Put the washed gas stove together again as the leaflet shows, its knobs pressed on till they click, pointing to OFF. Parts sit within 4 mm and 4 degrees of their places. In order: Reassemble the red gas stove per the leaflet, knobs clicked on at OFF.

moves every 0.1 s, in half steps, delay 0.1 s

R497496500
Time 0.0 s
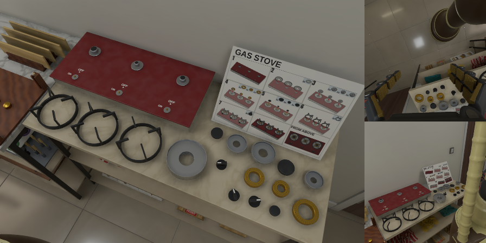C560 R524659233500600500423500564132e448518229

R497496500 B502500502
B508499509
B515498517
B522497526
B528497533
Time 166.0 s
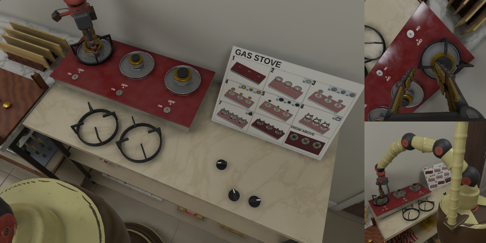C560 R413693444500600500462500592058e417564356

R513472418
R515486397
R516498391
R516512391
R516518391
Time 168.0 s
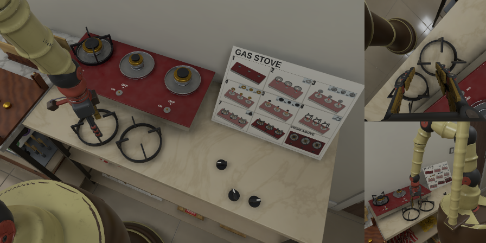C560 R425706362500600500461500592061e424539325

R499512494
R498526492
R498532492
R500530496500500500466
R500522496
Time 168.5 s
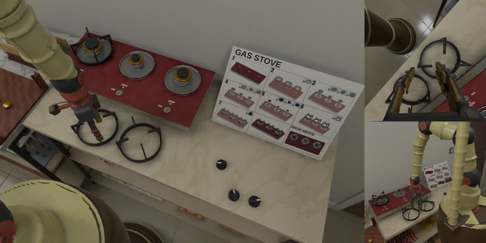C560 R425713361500600500461500592061e424544330

R501512497
hold
hold
hold
R501498497
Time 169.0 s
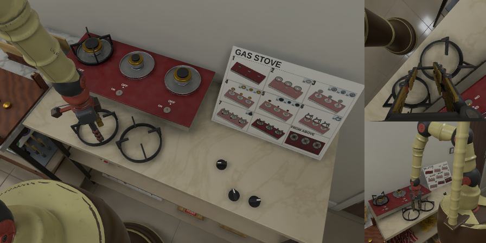C560 R425715361500600500461500592047e424545331

hold
hold
hold
hold
hold
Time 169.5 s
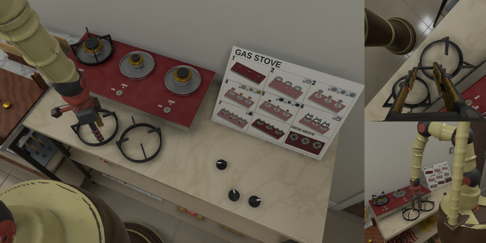C560 R425715361500600500461500592046e424545331

R501488497
R501476497
R500454500
R500434500
R504410503
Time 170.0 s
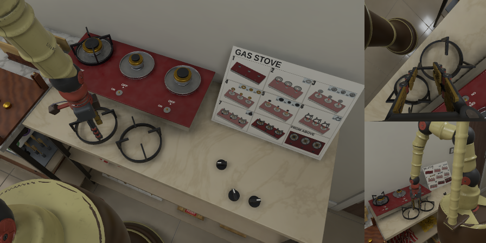C560 R425707361500600499461501592046e424539326

R508398511
R516392525
R523396535
R532410555
R542432573
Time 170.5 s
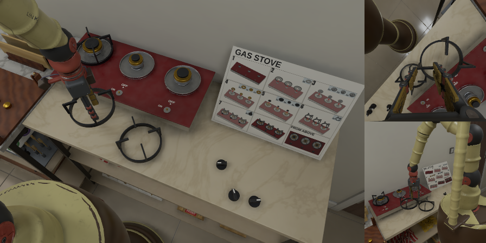C560 R429682369500600499460501592046e425525313

R549460587503502501500
R556482595
R556494595
R555496593
R557494592
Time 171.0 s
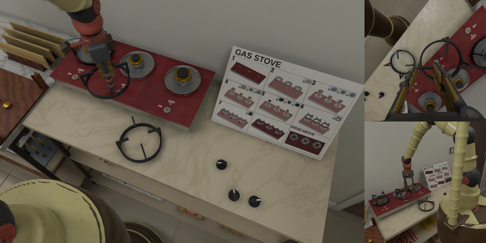C560 R443678394500600498461502592046e432531325

R555494593
R555498593504502500500
R554504591
R550516584
R543528570
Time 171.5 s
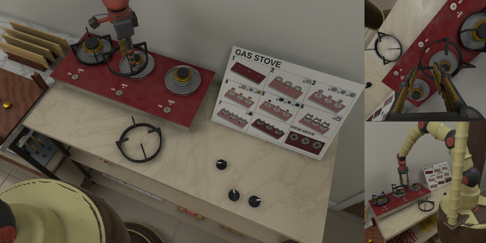C560 R457680420500600498462502592046e439545340

R524536540
R508534511
R500526496
R499514494
R500508496
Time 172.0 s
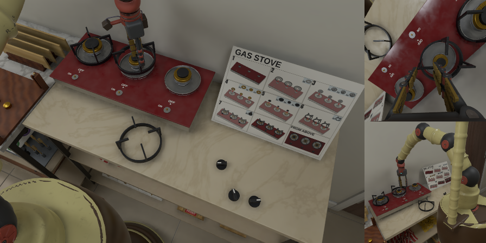C560 R460689425501600499462501592046e442553346

R501506497
hold
hold
R501492497504500503500
hold
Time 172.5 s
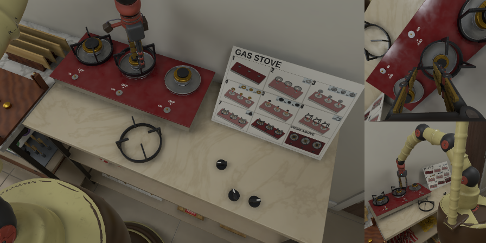C560 R460691425500600499462501592046e442554346

hold
hold
R501504497
R501514497
R500520496
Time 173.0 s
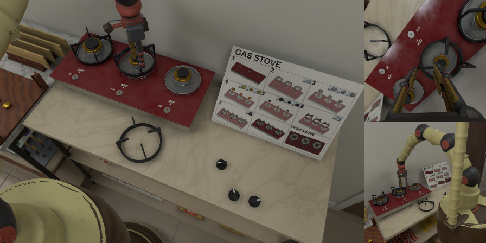C560 R460693425500600499462500592046e442555347

R501518497
R500512496503498501500
R500506496
R501498497503500501500
hold
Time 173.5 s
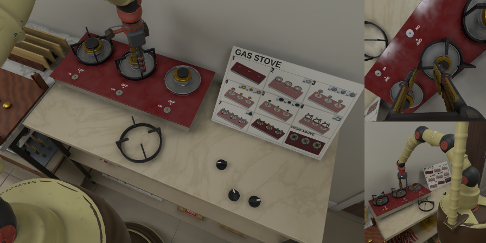C560 R460697425500600500461500592046e442557348

hold
hold
hold
R501494497
hold
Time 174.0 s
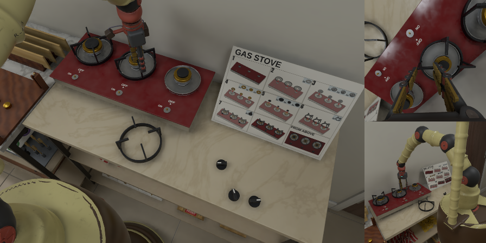C560 R460697425500600500461500592046e442557348

hold
hold
R501496497500500500514
R501496497500500500513
hold
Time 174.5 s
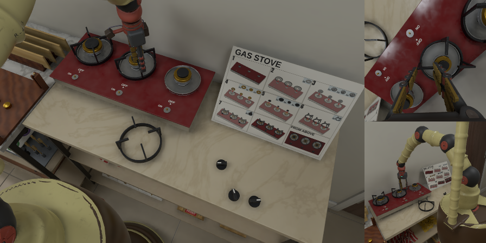C560 R460697425500600499461501592046e442558348

hold
hold
hold
R500490496
R502472495
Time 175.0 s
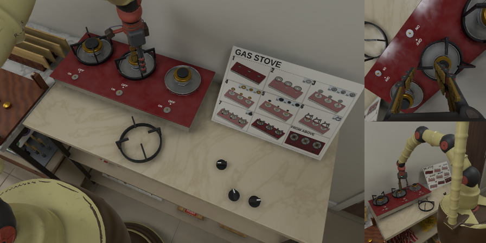C560 R460697425500600500461500592059e442557348

R503460480
R506462449
R507474417500500500503
R511486399
R510500392500502500500
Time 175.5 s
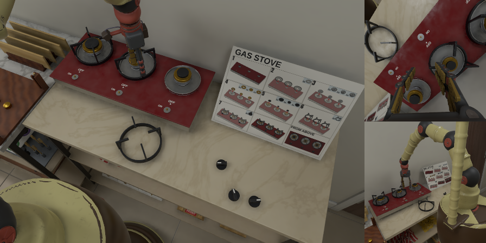C560 R462690410500600500461500592059e443545338

R511512394
R512518396
R510524397
R509526395
R509526395
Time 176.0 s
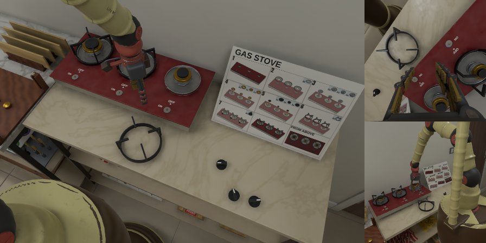C560 R464696383500600501462499593062e445539327

R511526394
R511526394498502501500
R509526395
R509524399
R509522411499500498500
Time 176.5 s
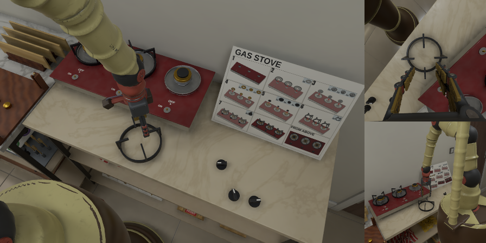C560 R467703355499600500463499593062e450537318

R507516433
R503510455
hold
R498500492
R499498498
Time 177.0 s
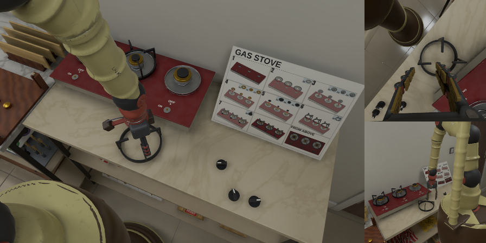C560 R468706345500600500463500593062e453538316

hold
R501496497
hold
hold
R500512496
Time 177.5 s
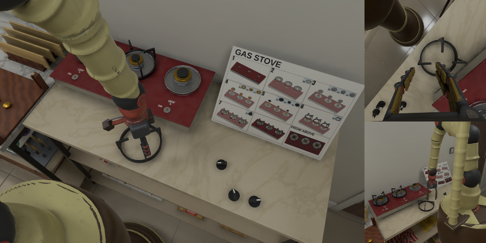C560 R468706345500600500463500593062e453538316

R497526495
R497532495500502500500
R501528497500502500465
R500520496
R500512496
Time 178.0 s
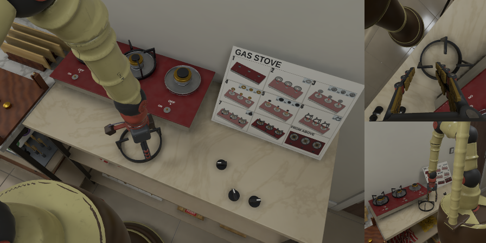C560 R468714345500600499464501593062e455544320

hold
R499500498
hold
hold
hold
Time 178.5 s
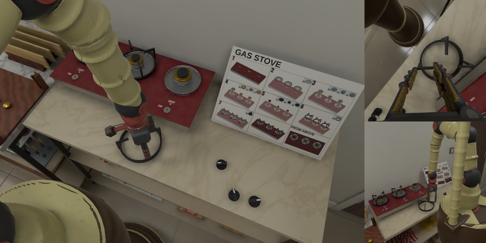C560 R468715344500600500464500593047e455544321

hold
hold
hold
hold
hold
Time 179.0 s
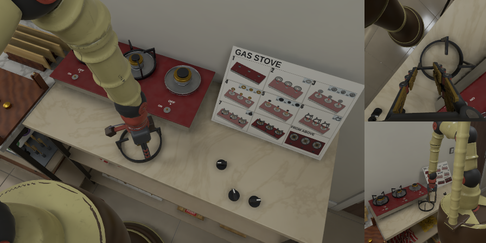C560 R468715344500600500464500593046e455544321

R501486497
R501474497
R500452500
R499430498503500501500
R501408502
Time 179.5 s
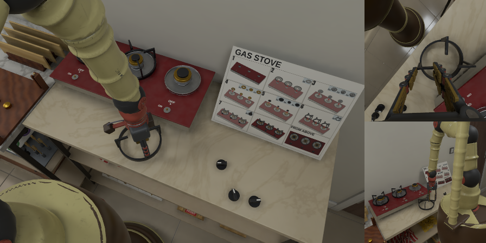C560 R468706345500600499464501593046e452538316

R506396506503500501500
R514390517
R522392532
R534406550501500502500
R546424568
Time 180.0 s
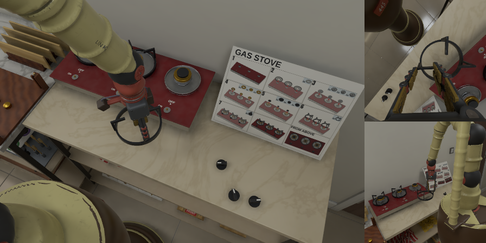C560 R472680351500600499463501593046e445522303

R556456583503500501500
R563484591
R563502591
R563504591504498500500
R562504589
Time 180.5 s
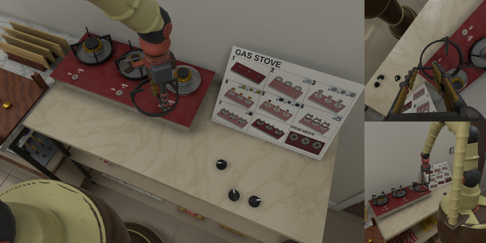C560 R488677375499600498463502593046e453529315

R562500589
R562500589
R560504590
R556516583
R547528570
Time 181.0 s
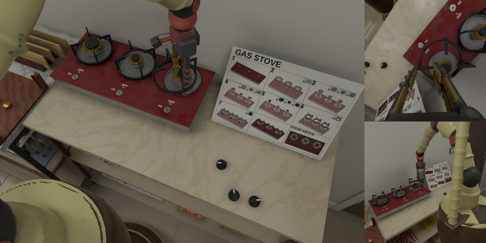C560 R504680400499600498462501593046e463544330

R529534541
R509534513
R497526495
R494516494504498500500
R496508497
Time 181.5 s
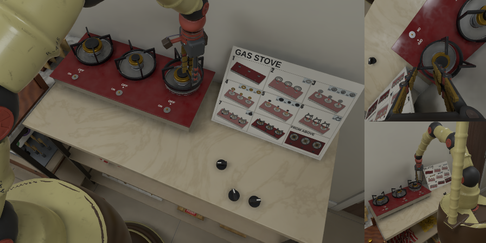C560 R508689405500600500462500592046e466552335

R498506501
R500502500
hold
hold
hold
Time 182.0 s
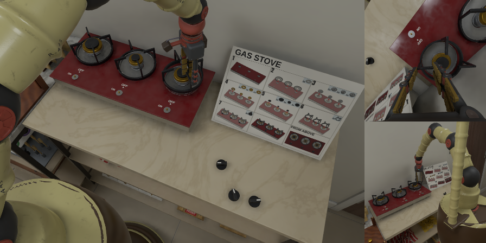C560 R508691405500600500462500592046e467553336

hold
R499494498503500501500
hold
hold
hold
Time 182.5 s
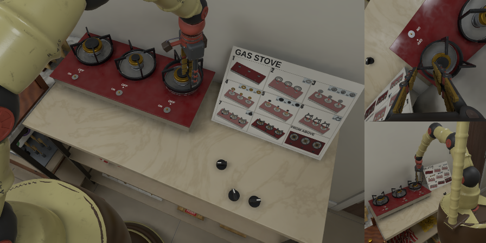C560 R508691405500600500462500592046e467553336

hold
R496492497
hold
hold
hold
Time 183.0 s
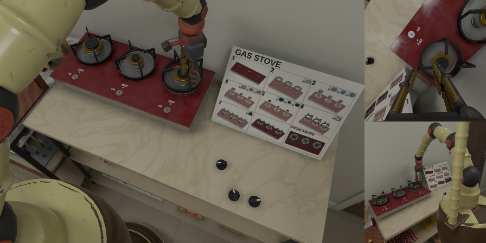C560 R507691405500600500462500592046e467553335

hold
hold
hold
R499504498
R499514498501502502500
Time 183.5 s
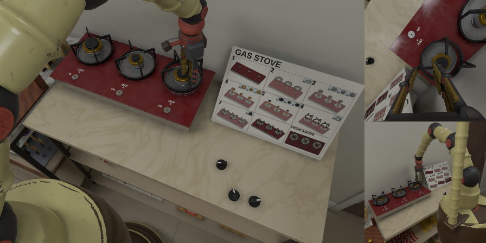C560 R507692405500600500462500592046e467553336

R498520496
R500516500501502502500
R499512498
R498506496
R498500496
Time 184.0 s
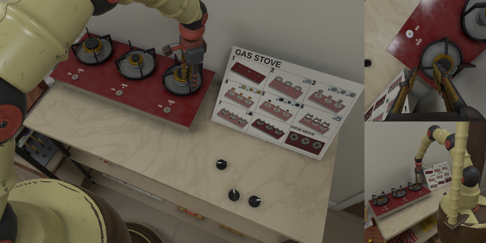C560 R507697406499600499463500593046e468557338

hold
hold
hold
hold
R499494498
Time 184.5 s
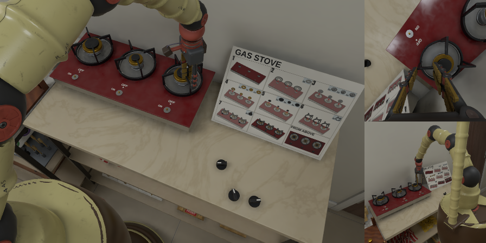C560 R507697405499600499463500593046e468557338

hold
hold
hold
hold
hold
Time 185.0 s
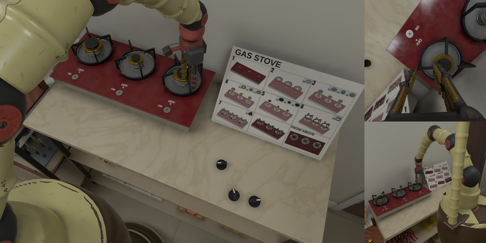C560 R507697405499600499463500593046e468557338

hold
hold
R498496496500500500514
R498496496500500500513
hold
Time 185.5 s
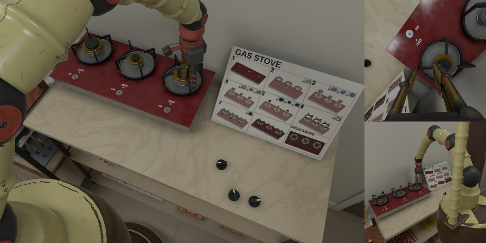C560 R507697405499600499463501593046e468557338

hold
hold
R499498498
R499494498
R499478498
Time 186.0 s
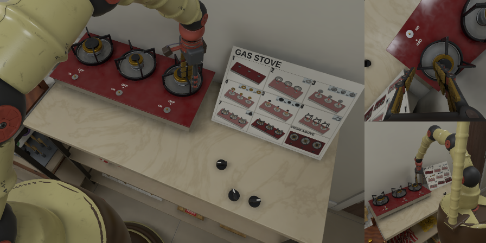C560 R507697405499600499463501593059e468557338

R500462496500496500467
R504460486500482500500
R507468476500470500500
R511480469500464500500
R513490466500462500500
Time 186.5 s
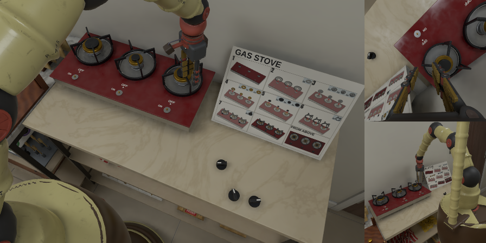C560 R509689401500600499446500584032e467551333

R514492463500462500500
R514490463500462500500
R513492461500462500500
R513494461500464500500
R513500461500464500500
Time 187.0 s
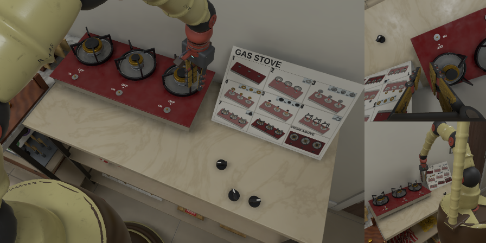C560 R513689392500600499420500560026e469547328

R512504464499462498500
R512510464499462498500
R511512467500462500500
R511512465500464500500
R512512464500464500500
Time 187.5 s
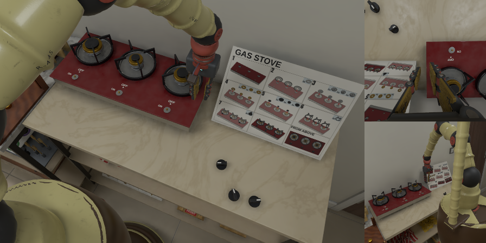C560 R516692383500600499404500529026e472547325

R512512464500462500500
R511512467500462500500
R511512465500464500500
R510512467500464500500
R510514467499462498500
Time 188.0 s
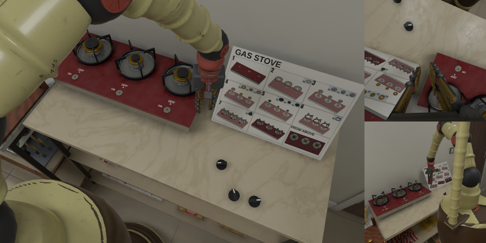C560 R520696374499600500400499495026e475547321

R511514465501462497500
R511514465502462499500
R511512465500462500500
R511514467500464500500
R510514467500464500500
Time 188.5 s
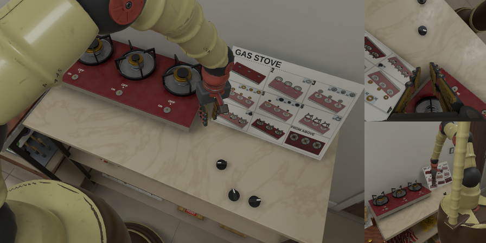C560 R524701365500600500408500460026e479549318

R509514466499462498500
R511512465499462498500
R511512465500462500500
R509512466500464500500
R510514467500464500500
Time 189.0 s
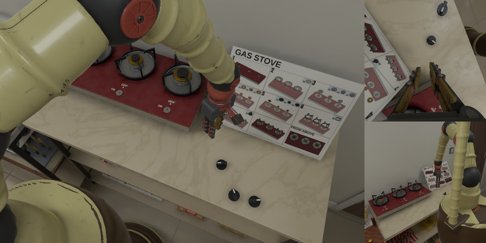C560 R527705356500600500428500431026e483550315

R510514467500462500500
R511514465502462499500
R511512465501462497500
R511512465499462498500
R510512467500462500500
